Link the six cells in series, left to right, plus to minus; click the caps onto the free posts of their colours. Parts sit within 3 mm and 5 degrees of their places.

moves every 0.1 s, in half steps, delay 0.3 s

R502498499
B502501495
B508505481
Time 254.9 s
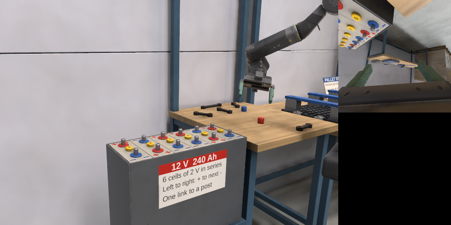C513 R587549523473554420596516478110e659455526

B516509463
B523512449
R499502501 B527513440
B527514438
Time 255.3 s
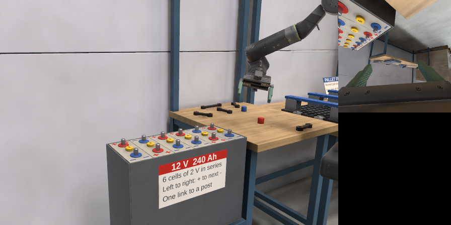C513 R586548528470554422595516474110e658455527

B524513443
B520511454
B513507470
B505502487
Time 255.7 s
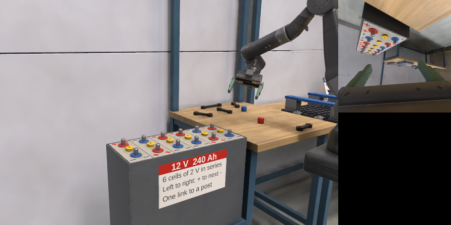C513 R580549555455554429588516456110e651455540

hold
hold
hold
hold
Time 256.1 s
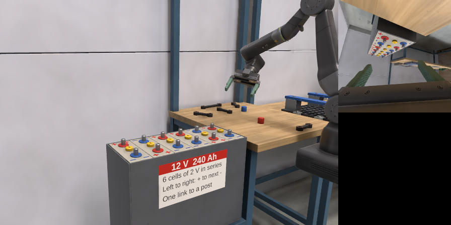C513 R580549562451554432586516451110e650455544

hold
hold
R501500498
R501508498e500510500
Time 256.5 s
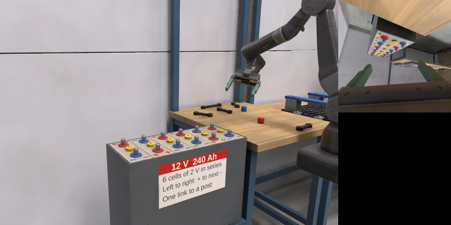C513 R580549562451554432586516451110e650455544

R501524498e500526500
R503540499e499538502
R503548499e497544505
R501546498e498544503
R501542498e499542502
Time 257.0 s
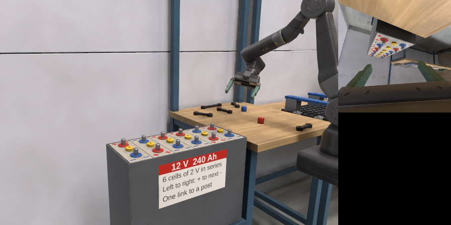C513 R580553562451554432586516451110e650457544

R501536498e501540498
R501526498e506536494
hold
hold
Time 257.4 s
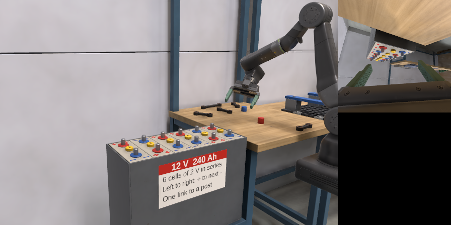C513 R580564562451554432586516451110e649469545

hold
hold
hold
E504500
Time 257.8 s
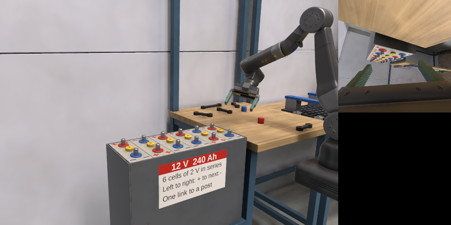C513 R580565562451554432586516451110e650471544

E520502
E541504
E552504
E542503
hold
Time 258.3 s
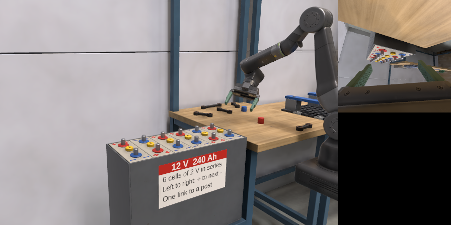C513 R580566562451554432586516451110e650471544

hold
hold
hold
hold
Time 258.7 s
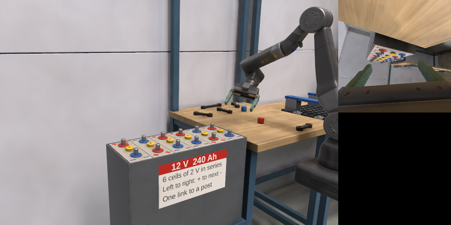C513 R580566562451554432586516451110e650471544

hold
R497500523508500500460
R493502547517500500460
R491506571525500500460
R491508588531500500500
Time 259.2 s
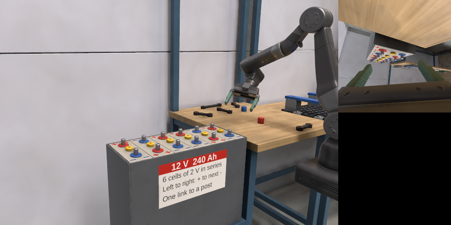C513 R580566563451555432586516451110e650471544

R492506598535500499460
R495504600537500498466
R499504605537500498500
R503504606537500495500
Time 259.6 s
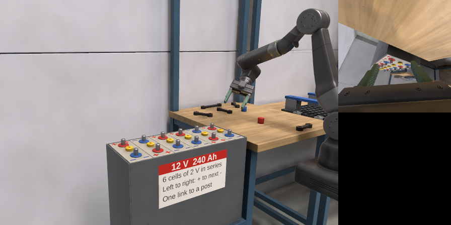C513 R578567580451567444586526456065e649473547

R508504605537500495500
R510502605537500495500
R515500606537500492500
R519498605537500492500
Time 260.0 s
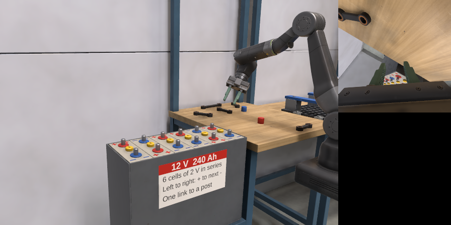C513 R578568606454583467587535466042e646475553

R523496603535498490500
R526494603537498489500
R527496602535498488500
R530494599535498488500
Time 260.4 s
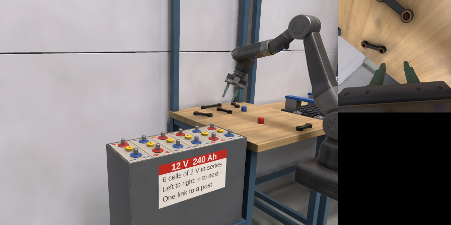C513 R581568626459590487589537475042e645477557

R533494599534498486500
R536490596534498486500
R539492594534496483500
R540490592534496483500
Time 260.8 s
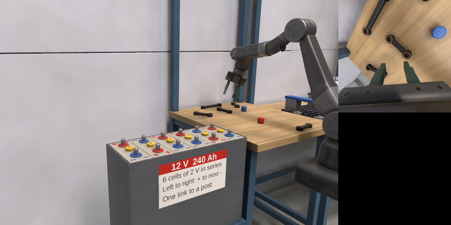C513 R588567652469594514594533487042e643481564

R540492589533496482500
R540494587531494480500
R539498582531494480500
R539502577530492479500
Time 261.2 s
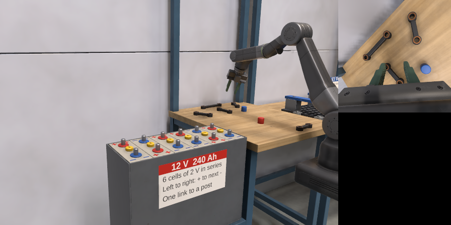C513 R595565670478592533597525496042e642484568

R538514570527492479500
R532524561524492482500
R521534538516492487500
R511534517510496493500
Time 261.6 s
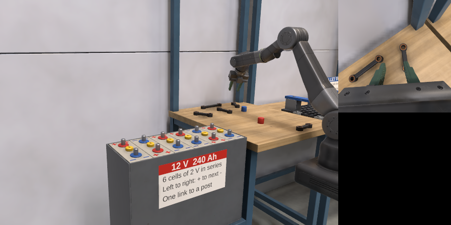C513 R605566690491584553600507506042e641490576

R504520504
R501504499
hold
hold
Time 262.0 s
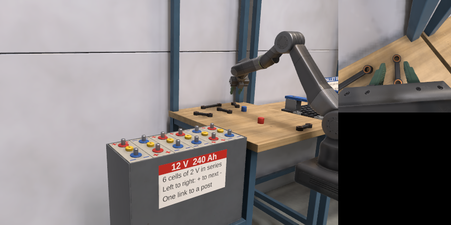C513 R607573696494580560599500510042e640493580

hold
hold
hold
R503496497
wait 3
R501516499
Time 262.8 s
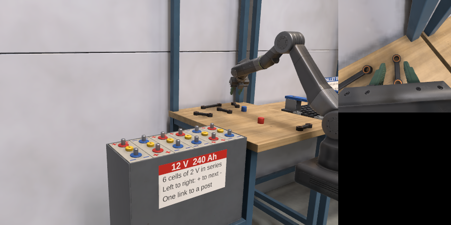C513 R608573696494580560599500510042e640493579

R501534499
R504548499500502500500
R504554499500504500500
R504550499
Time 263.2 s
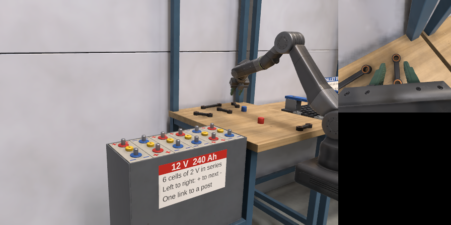C513 R608576696494580560599500510042e639494580

R504542499
R501532499
R501524499
R500514497
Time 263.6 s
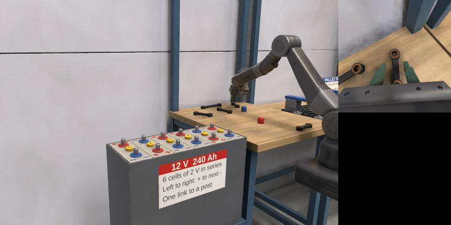C513 R609588696495580560600500508042e638497584

hold
hold
R501498499500500500460
R501498499500500500460
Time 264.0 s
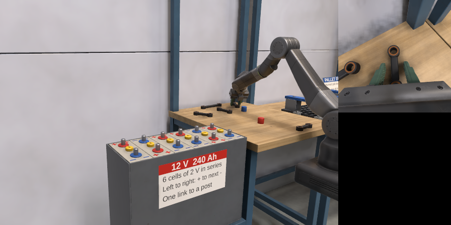C513 R609591696495580560600500508042e637499585

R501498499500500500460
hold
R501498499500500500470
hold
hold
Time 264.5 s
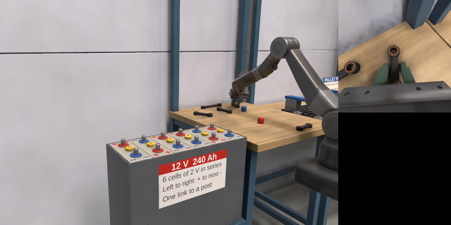C513 R609591696495580560600500508019e637499585

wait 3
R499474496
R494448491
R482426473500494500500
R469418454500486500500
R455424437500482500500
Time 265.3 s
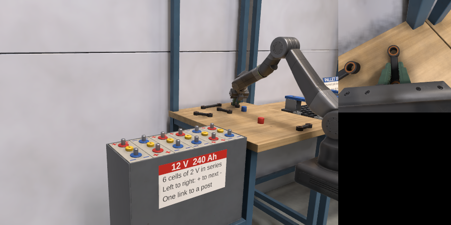C513 R608588696495580560600500508017e638496583

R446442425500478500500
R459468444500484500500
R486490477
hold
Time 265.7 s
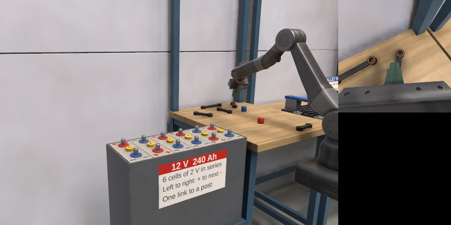C513 R601572685489580559598500519000e640486570

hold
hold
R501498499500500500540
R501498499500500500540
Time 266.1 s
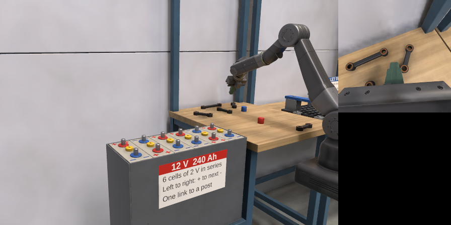C513 R597570680486580558597500524000e640485569

R500498497500500500540
R500498497500500500540
R501498499500500500540
R501498499500500500519
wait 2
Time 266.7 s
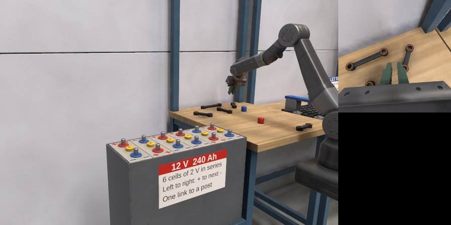C513 R597569680486580558597500524023e640485569

R503500500
R508508509500508500500
R513516519500516500500
R517524526501522501500
R522530531501526501500
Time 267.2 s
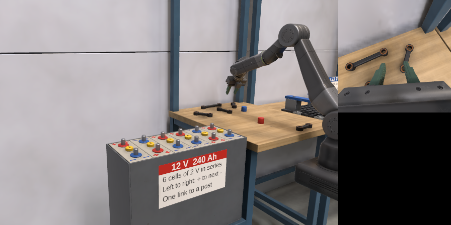C513 R598570681487580558598500522042e639486569

R525532534500526500500
R524532533500526500500
R521530530501524499500
R518530524501522499500
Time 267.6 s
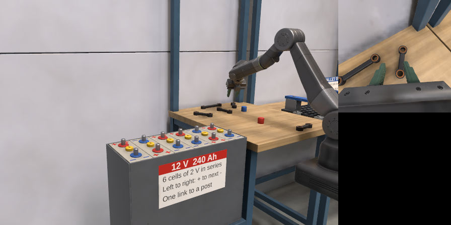C513 R601576686496580560600500506042e637490574

R511534514501514501500
R506538503
R503536500
R501532499500500500500
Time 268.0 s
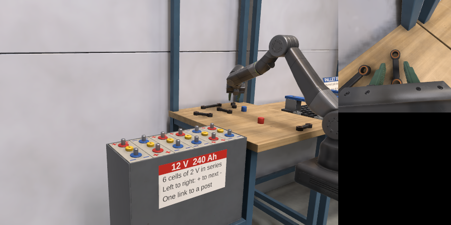C513 R605583693507580560599500488042e634497581

R501518499
R500504497
hold
R500498497500500500460
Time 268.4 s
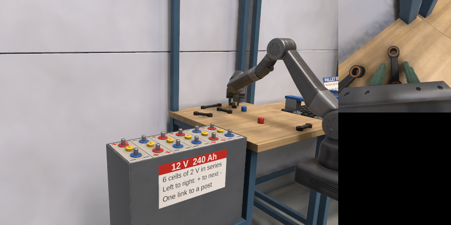C513 R606591693507580560599500487042e633500584

R501498499500500500460
R500498500500500500460
R500498500500500500468
R500498497
hold
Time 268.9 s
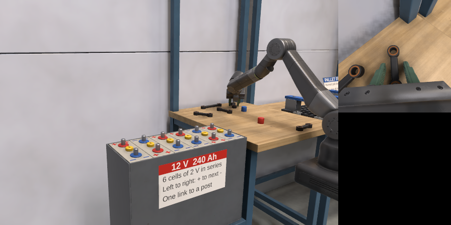C513 R606591693507580560599500487021e633500584

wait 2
R500474497
R496448493500498500500
R483426474500492500500
R471420456500486500500
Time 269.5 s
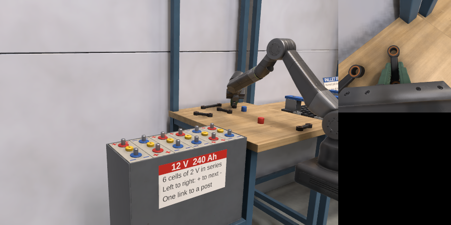C513 R606591693508580560599500487017e633500583

R460426439500480500500
R448440427500476500500
R440460419500474500500
R437478413500472500500
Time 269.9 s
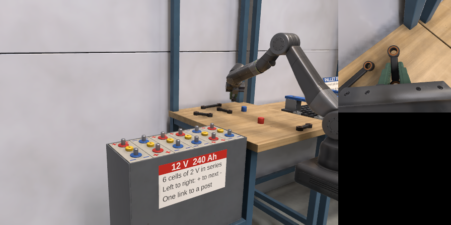C513 R601575686503580560600500495017e635490573

R437492410500470500500
R437496410500470500500
R437498410500470500500
R437498407499470501500
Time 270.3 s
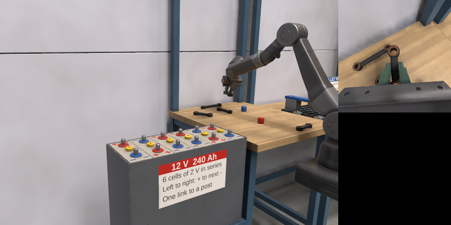C513 R589568671492580560599500513017e636484563

R437498407499470501500
R439498409500470500500
R439498409500470500500
R437500407500470500500
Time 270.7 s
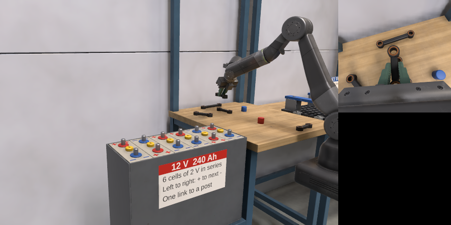C513 R573568648477580556592500538017e637478550

R436498409499470501500
R439498409497470500500
R439498409500472500500
R440498408500472500500
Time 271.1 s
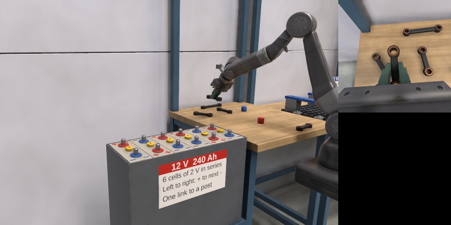C513 R561568631466579551583500556017e636476544

R440496408499470501500
R440496408499470501500
R439498406500470500500
R439498406500470500500
